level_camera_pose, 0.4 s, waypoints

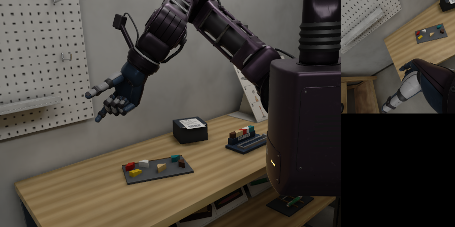R -155 151 576, -73 45 -51, -8 69 72, 61, tips 13 -11 103, 13 89 104, 5 37 63, -8 33 56, -18 33 50. Base. Camera 481, -2 28 96, 100 5 0
R461538394427545449492569572061t500500500i500500500m500500500r500500500l500500500 B500500500

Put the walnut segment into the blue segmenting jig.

R466558401432553449555583512061i501500500m500499501
